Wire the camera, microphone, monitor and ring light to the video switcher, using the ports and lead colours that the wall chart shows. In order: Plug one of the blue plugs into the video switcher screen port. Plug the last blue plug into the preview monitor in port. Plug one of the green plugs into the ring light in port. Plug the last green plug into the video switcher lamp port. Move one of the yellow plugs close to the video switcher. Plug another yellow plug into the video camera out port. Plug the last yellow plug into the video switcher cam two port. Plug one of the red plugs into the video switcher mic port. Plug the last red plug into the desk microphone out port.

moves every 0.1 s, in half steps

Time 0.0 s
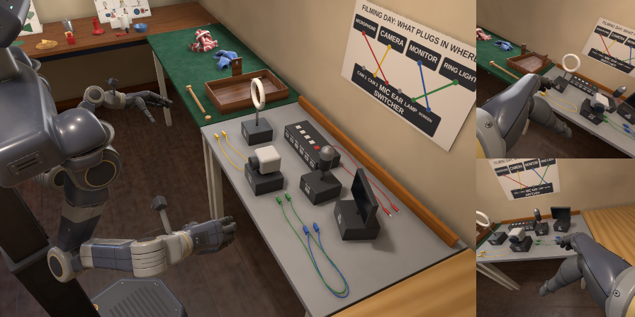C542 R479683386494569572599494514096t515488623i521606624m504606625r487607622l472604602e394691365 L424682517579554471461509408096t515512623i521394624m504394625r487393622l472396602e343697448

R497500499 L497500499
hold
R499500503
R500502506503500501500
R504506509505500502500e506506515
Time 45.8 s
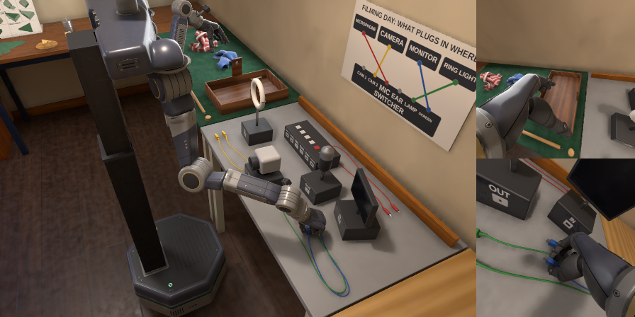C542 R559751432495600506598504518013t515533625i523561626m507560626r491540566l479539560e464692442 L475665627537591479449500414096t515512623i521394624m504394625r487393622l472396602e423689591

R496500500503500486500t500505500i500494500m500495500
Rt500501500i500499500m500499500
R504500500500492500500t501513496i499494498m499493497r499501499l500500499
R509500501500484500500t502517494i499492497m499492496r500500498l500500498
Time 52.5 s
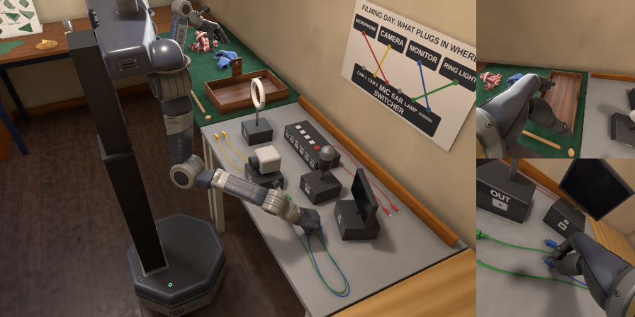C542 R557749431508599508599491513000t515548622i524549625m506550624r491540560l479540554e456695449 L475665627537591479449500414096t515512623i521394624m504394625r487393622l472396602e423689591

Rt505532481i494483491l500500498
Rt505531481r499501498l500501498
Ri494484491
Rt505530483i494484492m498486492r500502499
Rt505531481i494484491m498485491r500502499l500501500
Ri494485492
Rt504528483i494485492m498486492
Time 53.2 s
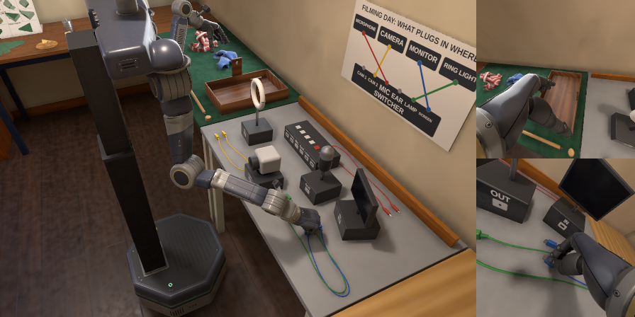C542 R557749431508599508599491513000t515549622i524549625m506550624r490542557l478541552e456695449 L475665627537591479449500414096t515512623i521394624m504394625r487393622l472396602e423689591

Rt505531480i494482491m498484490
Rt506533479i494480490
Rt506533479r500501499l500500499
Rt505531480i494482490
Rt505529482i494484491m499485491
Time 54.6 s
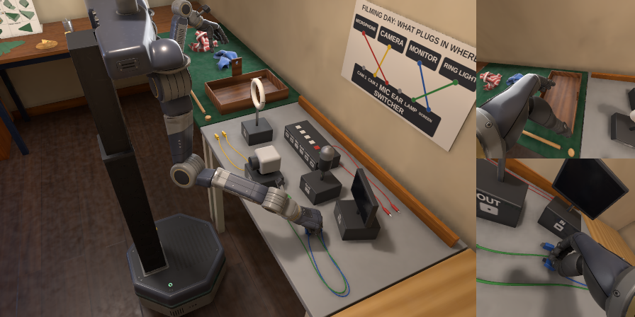C542 R560749432510599508599490505000t516546622i524557625m505553624r490541562l479539558e457695449 L475665627537591479449500414096t515512623i521394624m504394625r487393622l472396602e423689591

R511504500498498533500t499484503i500507500m501512502l500500502
R509506501498498531500t499489501i500505500r500500502
R504504500499498518500t499488501
Rt499490501m500501500
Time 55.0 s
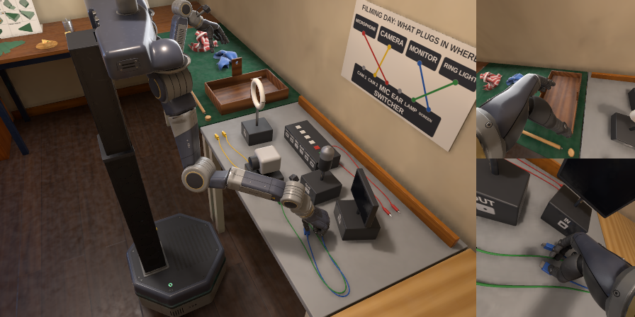C542 R562749432489599506599510506018t515531624i524564625m506564626r490541565l478539560e467691441 L475665627537591479449500414096t515512623i521394624m504394625r487393622l472396602e423689591

R496500500500500500500t499492501r500499501
hold
Rt500497501r500499501
Rt500500501
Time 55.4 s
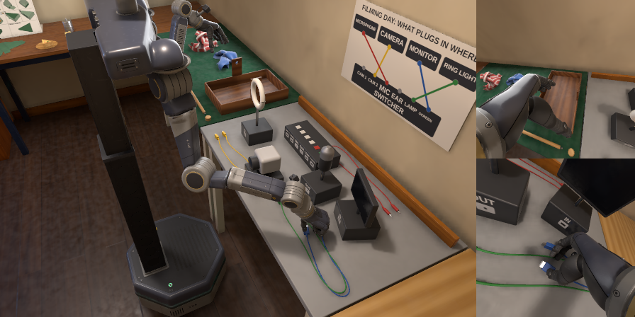C542 R562750432489599506599511506025t514524625i524564625m506564625r490540566l478539560e467691441 L475665627537591479449500414096t515512623i521394624m504394625r487393622l472396602e423690591

Rt500502500
Rt500503500
Rt500504500
Rt501504500
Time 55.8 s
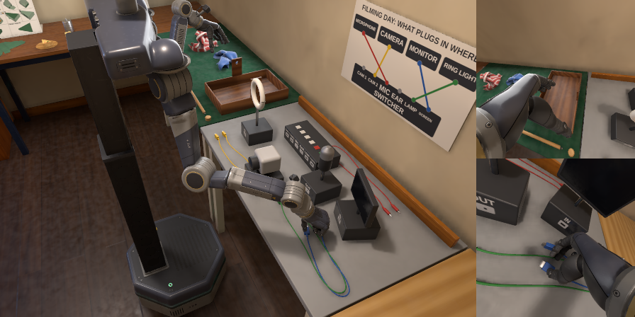C542 R562749432489599506599511506023t514526625i524564625m506564625r490540566l478539560e467691441 L475665627537591479449500414096t515512623i521394624m504394625r487393622l472396602e423689591

Rt501503499
Rt501503499
hold
R493502499500506500500
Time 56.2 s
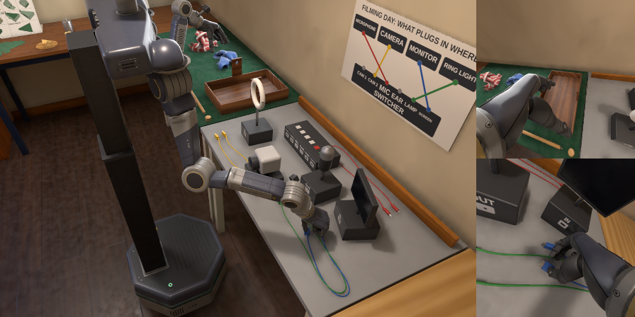C542 R562749432489599506599511505021t515529624i524564625m506564625r490540566l478539560e467691441 L475665627537591479449500414096t515512623i521394624m504394625r487393622l472396602e423689591

R486502497500512500500
R483504496501510497500t501502500
R484506498500504496500t500498500i500502500m500502500
R482510499501502491500t500498500
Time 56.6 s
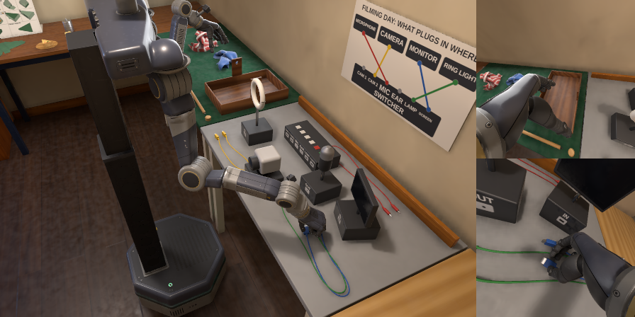C542 R559750431491599507600509500020t515530624i524565625m506565625r490540566l478539560e463693444 L475665627537591479449500414096t515512623i521394624m504394625r487393622l472396602e423689591

R484510498501502487500t500499500i500497500m500497500
R488510498499500487500t500499501i500495500m500495500
R493508499498500490500t500499500i500495500m500495500
R495506498t500505499i499498499m500499499
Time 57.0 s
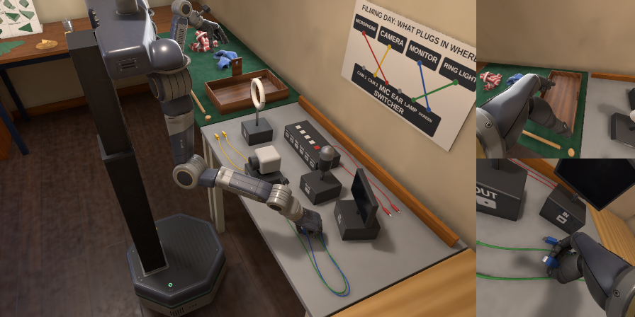C542 R558751431500600507600500499018t515528624i524561626m506561625r490540566l478539560e458695448 L475665627537591479449500414096t515512623i521394624m504394625r487393622l472396602e423689591

Rt502522493i498491496m500492496r500500498l500500498
Rt504535486i497484494m499485493r500500497l501500497
Rt504535482i497482493m499483492
Rt504531484i497483493r500500497l501501497
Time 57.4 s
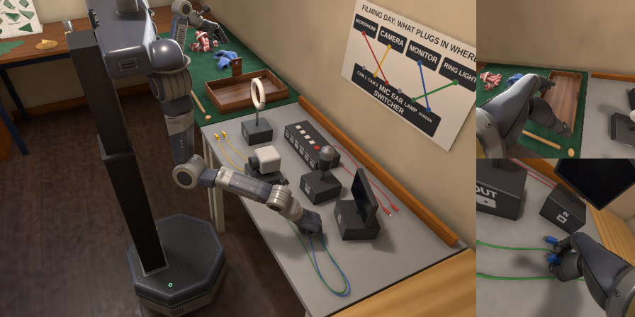C542 R558752431500600507600500499005t516537622i522558624m506557623r490540563l479539557e458695448 L475665627537591479449500414096t515512623i521394624m504394625r487393622l472396602e423689591

Rt504532483i497481492m499484492r500500497
R497502499t503532483l500500498
Rm499486493r500500497l500500498
hold
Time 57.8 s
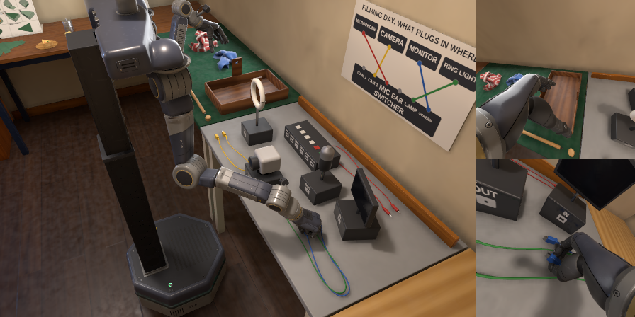C542 R557752431500600507600500499005t517537623i520558624m506555623r491540560l479540554e458695448 L475665627537591479449500414096t515512623i521394624m504394625r487393622l472396602e423689591

R498500501r500501497l500501498
R496494506501494497500
R495488513501486497500
R493486520500478496500t502533482r499501499l500501498
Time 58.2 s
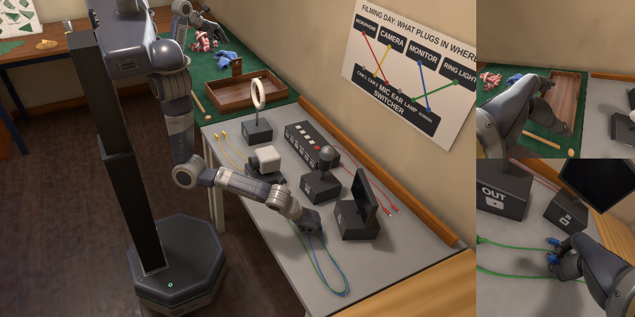C542 R557751433501600507600499506005t517537623i520557624m507555623r491541557l479541553e457695449 L475665627537591479449500414096t515512623i521394624m504394625r487393622l472396602e423689591

R492488527501472493500e491498495
R491494532501470493500
R491498530501470493500t501533482i500481491r500501499
R491506530503470492500
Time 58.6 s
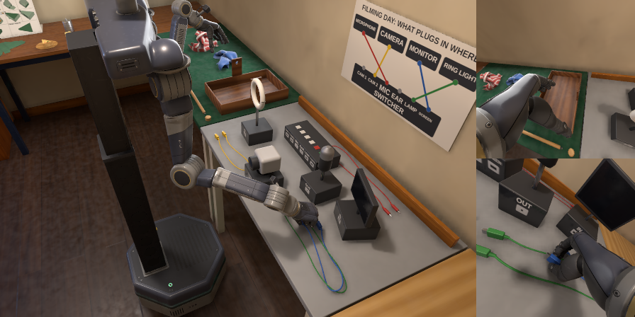C542 R555750440504600509596493529005t517537623i520557624m507556623r490542556l478541551e456695448 L475665627537591479449500414096t515512623i521394624m504394625r487393622l472396602e423689591

R492510527503472492500
R493510520502478495500
R495510513501486497500t500525488i500484493m499490495r500501500
R497506508t500509497i501495499m499497499r500501500
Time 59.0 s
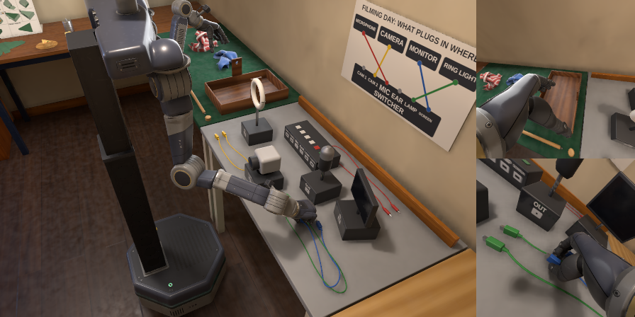C542 R555752444507599510590490542005t516536623i521557624m507556623r490543556l478541551e457695448 L475665627537591479449500414096t515512623i521394624m504394625r487393622l472396602e423689591

R496504506502498499500t500499500i500501500m500501500r500499500
Rt500498500i499502500m500502500r500499500
R496504502501500502500t501498500i499502500
hold
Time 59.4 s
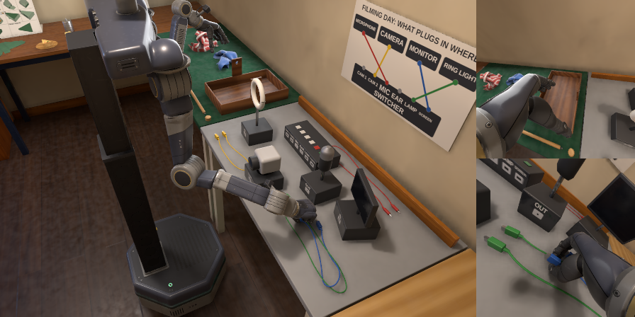C542 R555752444506599511590490543010t516535623i520560625m507559623r490542556l478541551e457695448 L475665627537591479449500414096t515512623i521394624m504394625r487393622l472396602e423689591

hold
Ri499500499
Rt501498500
Rm500499499
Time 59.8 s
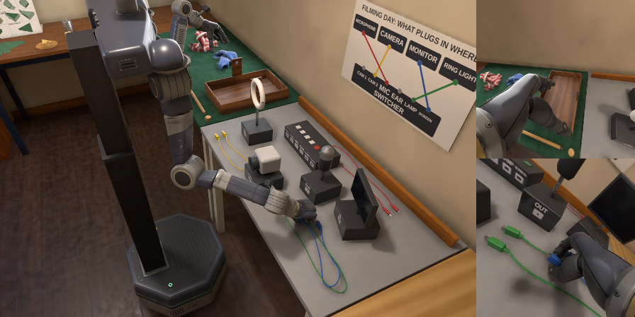C542 R555752444506599511590490543010t516535622i520560624m507559623r490542556l478541551e457695448 L475665627537591479449500414096t515512623i521394624m504394625r487393622l472396602e423689591

Rt500496502i504503501m499502501r500498510l501498509
Rt500498502i502503501l501498508
R498500501497500508500t499497502r500499507
R498498501495500513500t499495501i501502500m500503501l500500502
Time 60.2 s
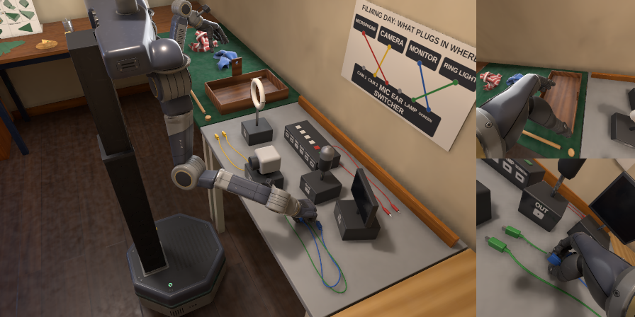C542 R555751444503600509590494543013t516534624i522563625m506561624r490540565l479539559e457695447 L475665627537591479449500414096t515512623i521394624m504394625r487393622l472396602e423689591

R500498500495500509500t499494501m500504501r500500501
R498498501499500503500i502502501
hold
hold
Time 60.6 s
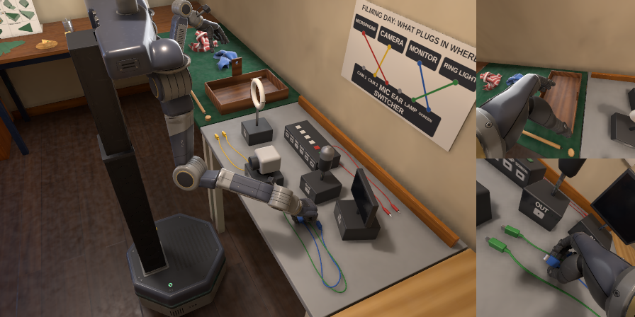C542 R554751444500600508590496543021t515529624i524565626m506564625r490540566l479539559e458694446 L475665627537591479449500414096t515512623i521394624m504394625r487393622l472396602e423689591

Ri501501500
hold
hold
hold
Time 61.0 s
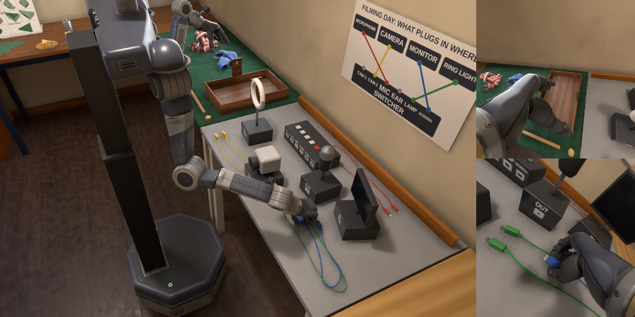C542 R554751444500600508590496543021t515529624i524565625m506565625r490540566l479539559e458694446 L475665627537591479449500414096t515512623i521394624m504394625r487393622l472396602e423689591

R495500498498508505500
R490498497496514510500
R488498498495510513500
R490498496493502514500i499499500
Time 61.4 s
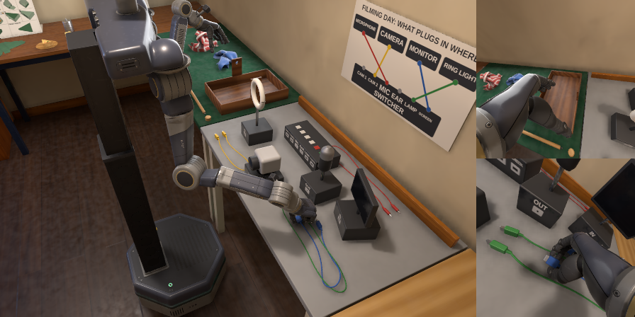C542 R553751444493600505593505537022t515529624i525566626m506565625r490540566l479539559e458694447 L475665627537591479449500414096t515512623i521394624m504394625r487393622l472396602e423689591

R490496496490498519500
R492496497491498525500
R495496498490498528500m501500500
R497496499488498529500
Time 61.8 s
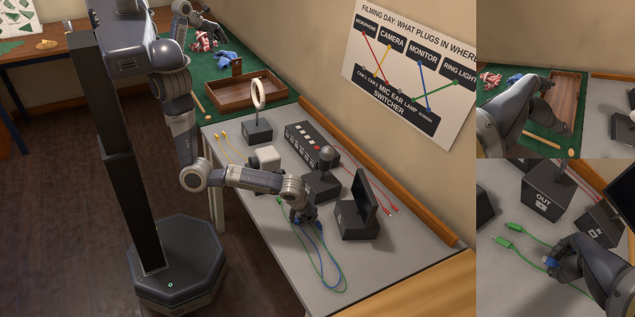C542 R551750443474597497589525537022t515528624i524565626m506565625r490540566l479539559e464692442 L475665627537591479449500414096t515512623i521394624m504394625r487393622l472396602e423689591

R500496500488498529500e552474468
R503496501490498523500
R503496501495500513500
R500496500498500505500m499500500
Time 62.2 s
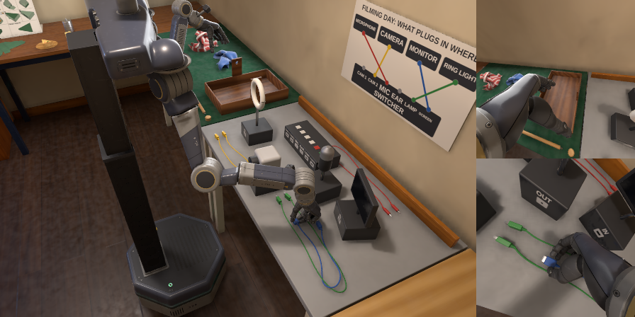C542 R551750443460591492584540536021t515528624i524565626m507565625r490540566l479539559e473688437 L475665627537591479449500414096t515512623i521394624m504394625r487393622l472396602e423689591

hold
hold
hold
hold
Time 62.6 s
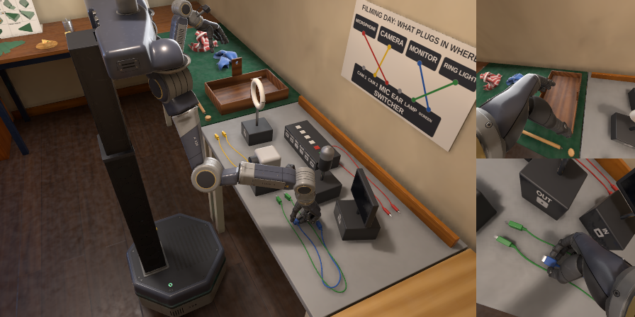C542 R551750443460591491584540536021t515528624i524565626m506565625r490540566l479539559e474687437 L475665627537591479449500414096t515512623i521394624m504394625r487393622l472396602e423689591

R496500502503496492500
R494500500507494484500
R491500499508492482500
R492500497510492481500
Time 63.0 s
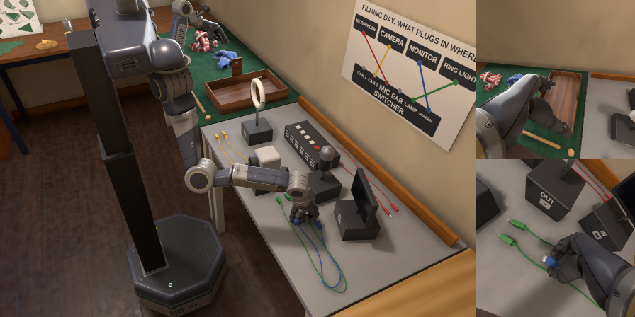C542 R550750443470595494586529542021t515528624i524565626m506565625r490540566l479539559e468690439 L475665627537591479449500414096t515512623i521394624m504394625r487393622l472396602e423689591

R492502497512496476500
R490504497514500471500
R490502497513502473500
R494502496511504478500
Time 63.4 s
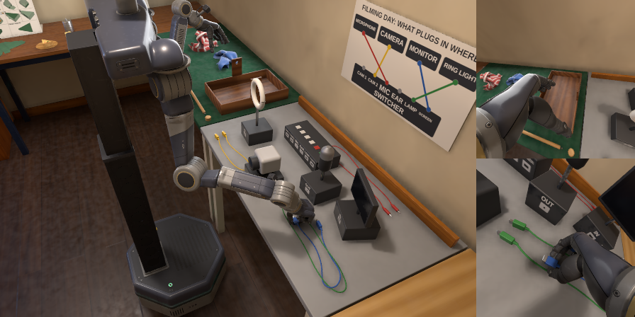C542 R549751443490599503590508544021t515528624i524565626m506565625r490540566l479539559e459694445 L475665627537591479449500414096t515512623i521394624m504394625r487393622l472396602e423689591

R500502500505502487500
R506500504502500495500
R506502504501500497500
R505504502503500497500t500504500i500497500m500497500
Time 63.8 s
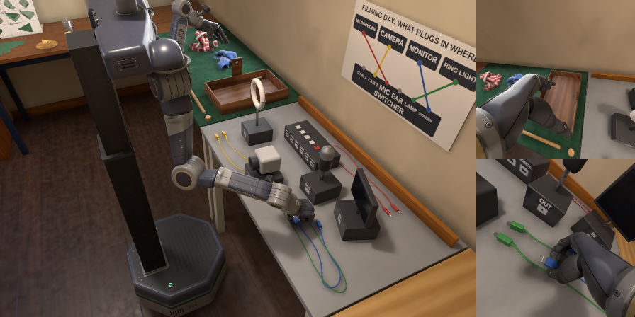C542 R551751443495600505590502543024t515526625i524565626m506565625r490540566l479539559e457694446 L475665627537591479449500414096t515512623i521394624m504394625r487393622l472396602e423689591

R503506503503500497500t501509498i500496499m500497499r500501499
R501508502503500497500t500503500i500496500m500497500r500501500
R498512501i500495500m500496500
hold
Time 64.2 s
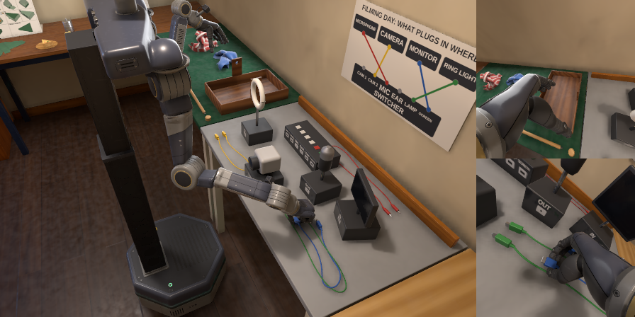C542 R551751443497600507590500543019t515526625i524560626m506560625r490541566l479539559e457694447 L474665627537591479449500414096t515512623i521394624m504394625r487393622l472396602e423689591

R499512503i500494500m500495500
Rt500505499i500498500m500499500
Rt501519495i499492497m500494497r500500498l500500499
Rt503532489i497487494m499488494r500500497l500500497
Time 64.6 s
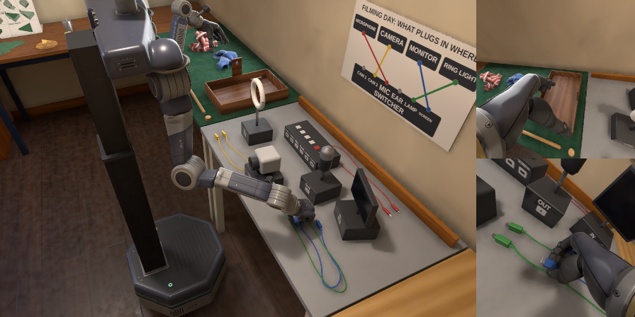C542 R551751443497600506590500543016t515526625i524557625m506558625r490541565l479539559e458694446 L474665627537591479449500414096t515512623i521394624m504394625r487393622l472396602e423689591

Rt504539484i496483492m499484492
Ri497484493r500500497l501500497
R499512503r500500497l501501498
Rl501501498
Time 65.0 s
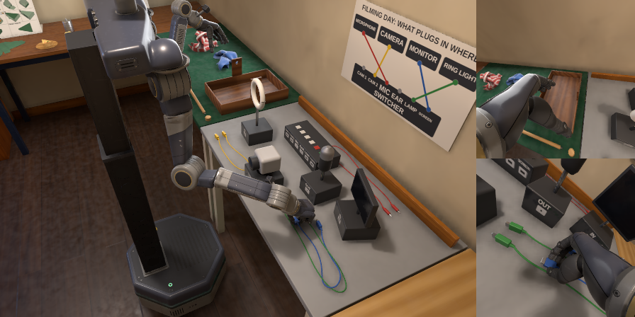C542 R551751443496600506590500543014t515527625i525556625m505556625r490541561l479540555e458694446 L474665627537591479449500414096t515512623i521394624m504394625r487393622l472396602e423689591

R499510503r500500497l500500498
R499506503
R499496503t504539484i495484493m500485492r500500497l500500498
R497482503
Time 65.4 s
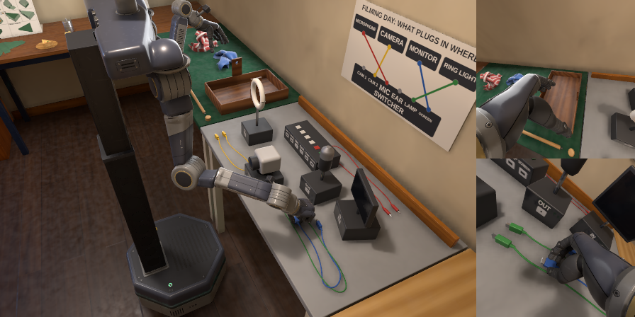C542 R551750444496600507590500543014t515528625i526556625m505557625r491540558l479540553e457695447 L475665627537591479449500414096t515512623i521394624m504394625r487393622l472396602e423689591

R499462507500506500500
R502448514500512500500r499501498l500501499
R504440526501518502500
R506438536500524504500t504537484l500501499
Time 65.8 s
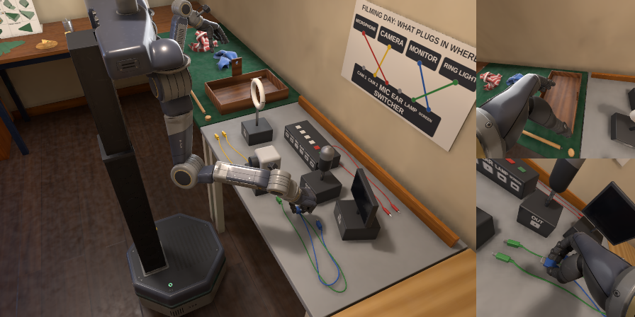C542 R552739448496600507594501533013t515529625i526556625m504557625r490541557l478541552e456695449 L475665627537591479449500414096t515512623i521394624m504394625r487393622l472396602e423689591

R508438542500530506500t503536486i495484494m501485493r500502499l500501499e502500504
R512440545500534506500t504537485i494482493m501484492
R510442546500534506500t505536485i494481492m501483491
R508446546502534504500t506533485i494479490m501482489
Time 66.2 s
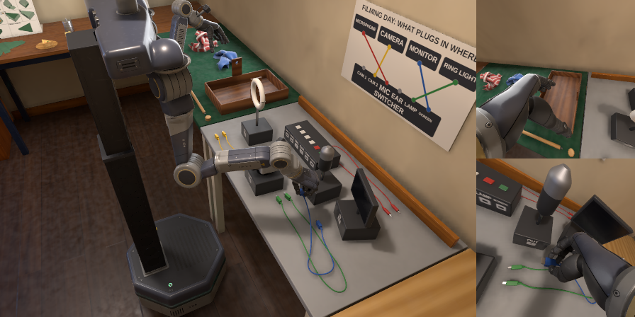C542 R555726458493599509599506508011t513533624i527558627m504558626r490543556l478542551e458695450 L475665627537591479449500414096t515512623i521394624m504394625r487393622l472396602e423689591

R504452546502534504500t506535484i494479491m501482490
R497460546502534504500
R491470547501536502500
R487480548500536500500t504522489i497488495m497489495
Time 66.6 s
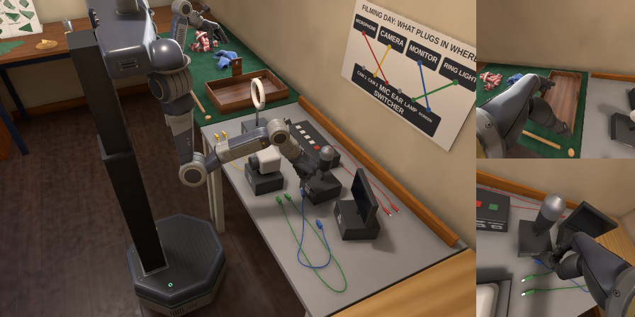C542 R554718468495599511598507482000t515545621i523550624m508551622r490543556l478542551e461695451 L475665627537591479449500414096t515512623i521394624m504394625r487393622l472396602e423689591

R485484549500536500500t500491504i501504502m498503503r500499502l500499502
R501504482500488500500t500495504i500500502m498500503r500497510l501497509
Rt499498503
R504504477t500502501m499498500
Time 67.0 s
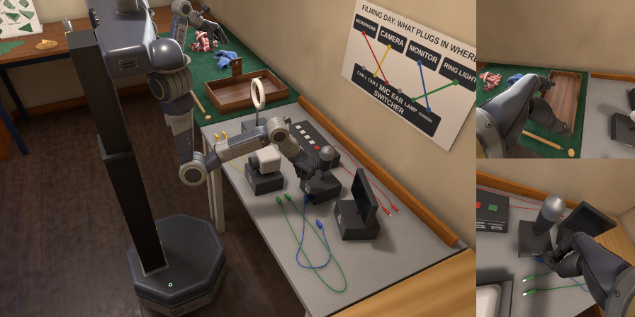C542 R554718468494599510598507483000t515540625i524551626m506551626r490540565l479539559e460695452 L475665627537591479449500414096t515512623i521394624m504394625r487393622l472396602e423689591

Rt501510496i498494497m499494497r500500501l500500501
Rt502518493i498491496m499491495r500501498l500500498
Rt503526488i497487494m499487493r500500497
Rt505532483i497488494m499486491r500500498l501500498
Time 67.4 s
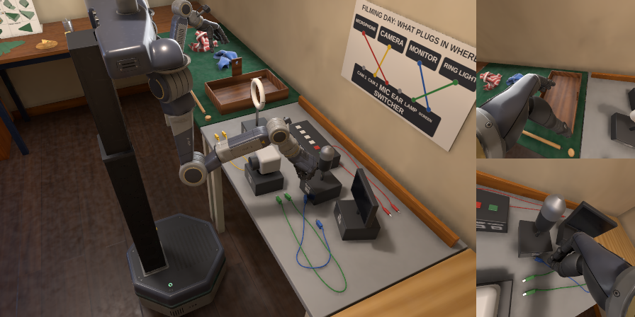C542 R555718468494599510598507483000t514544623i524545624m505548624r490540563l479539558e461695452 L475665627537591479449500414096t515512623i521394624m504394625r487393622l472396602e423689591

R500500496500504500500t504523489i497495497m500491494
R504502490500508500500t502507497i500502500m500500498r500500502l500500501
R511502485499516498500t503492501i503508500m500508500l500500502
R515504479497522497500t500494501i502508501m499504501r500500502
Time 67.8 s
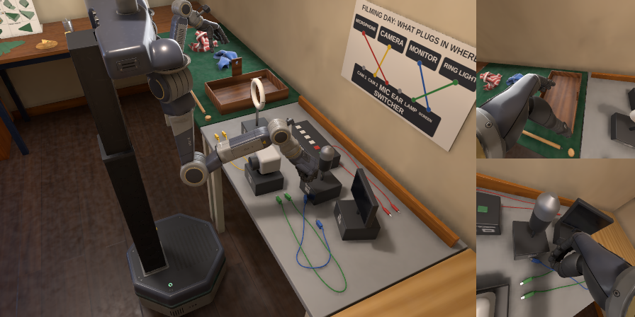C542 R557719465496599510596507475000t515542623i523553625m506554624r490540565l479539559e461695452 L475665627537591479449500414096t515512623i521394624m504394625r487393622l472396602e423689591

R519510473495528498500t501487501i502513501m500511501r500500502
R522516465497534497500t500494501i500505500m500505501l500500501
R522528463498534494500t500492500i499506499m500508500
R521540466497534493500
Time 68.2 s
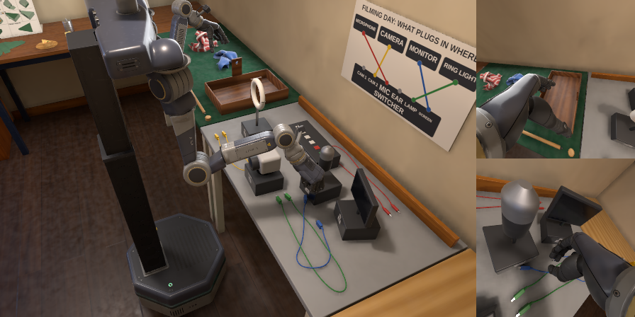C542 R562724458501600508587503451015t515532624i523562625m506562625r490540566l479539560e464695451 L475665627537591479449500414096t515512623i521394624m504394625r487393622l472396602e423689591

R520554479498534490500t500496500
R518562491497532486500
R513562501497528486500
R512554508498524486500e503500503
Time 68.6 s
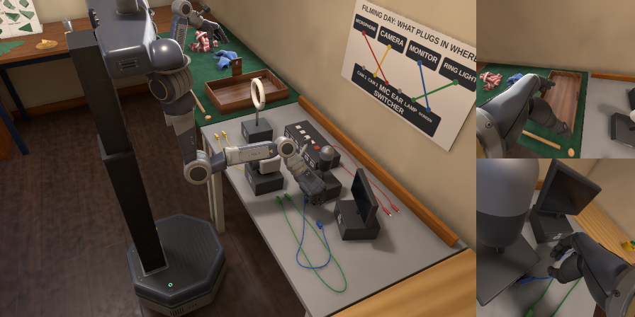C542 R566737456511599505574495433020t515529624i523564625m507565625r490540566l479539560e463695454 L475665627537591479449500414096t515512623i521394624m504394625r487393622l472396602e423689591

R508538510500518489500
R504522505500510494500
R501510502498504496500
hold
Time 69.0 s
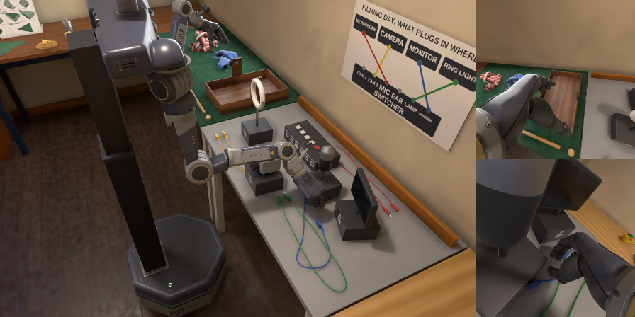C542 R568742457516599503569491428020t515529624i523564625m507565625r490540566l479539560e464695454 L475665627537591479449500414096t515512623i521394624m504394625r487393622l472396602e423689591

hold
hold
R498516501
R500534500500502500500
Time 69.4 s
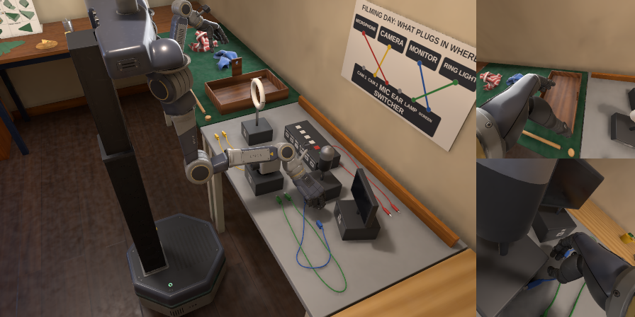C542 R568745457516599503569491428020t515529624i523564625m507565625r490540566l479539560e464695454 L475665627537591479449500414096t515512623i521394624m504394625r487393622l472396602e423689591

R500536500
R497532499
R489520500
R479508502
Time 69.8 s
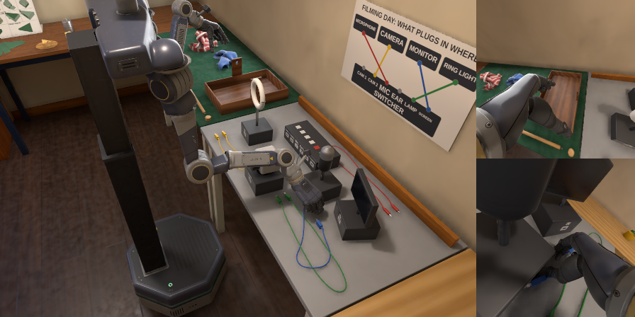C542 R567751457516599503568491427020t515529624i523564625m507565625r490540566l479539560e464695454 L475665627537591479449500414096t515512623i521394624m504394625r487393622l472396602e423689591

R475502502
R471500503
R471498503
R473500502
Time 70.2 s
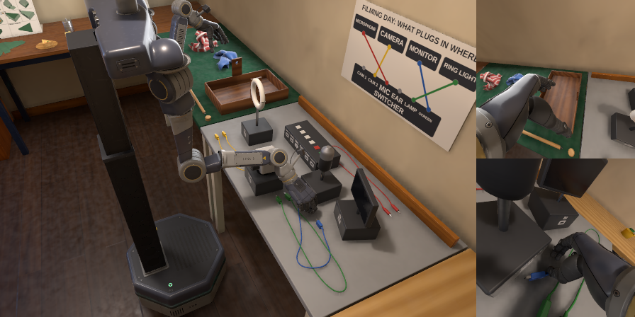C542 R561751458516599503568491427020t515529624i523564625m507565625r490540566l479539560e458696457 L475665627537591479449500414096t515512623i521394624m504394625r487393622l472396602e423689591

R475498502
R477492501
R487480501
R497468503
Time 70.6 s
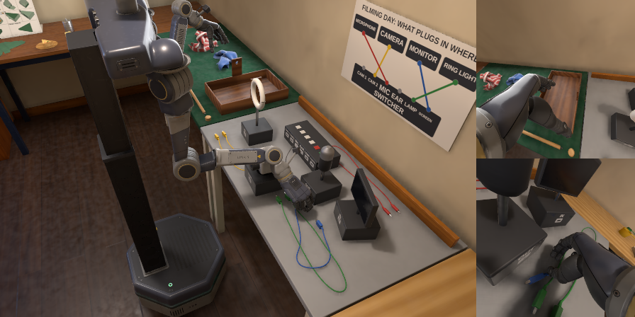C542 R557748459516599503568491427020t515529624i523564625m507565625r490540566l479539560e453697460 L475665627537591479449500414096t515512623i521394624m504394625r487393622l472396602e423689591

R500464511
R497466514
R496478510
hold
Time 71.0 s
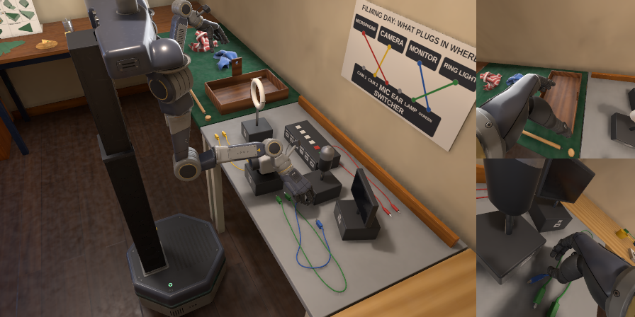C542 R557742461516599503568491427020t515529624i523564625m507565625r490540566l479539560e453697460 L475665627537591479449500414096t515512623i521394624m504394625r487393622l472396602e423689591

hold
hold
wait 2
R497498503501496502500t500499500i500501500
R494496507501492502500t500498500i500502500m500501500
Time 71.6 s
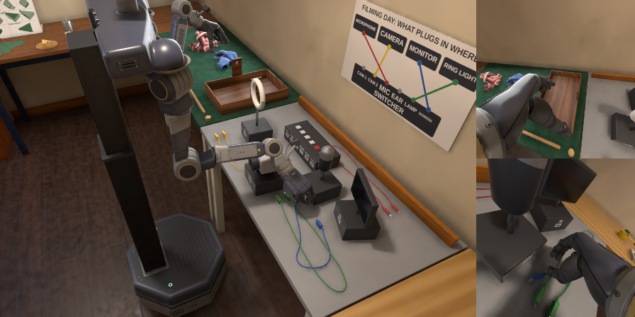C542 R557742462515599504570492429021t515529624i523564625m507565625r490540566l479539560e453697460 L475665627537591479449500414096t515512623i521394624m504394625r487393622l472396602e423689591

R491494510502488504500
R489496515502484506500m500502500
R489502520503478507500
R489504522503474507500
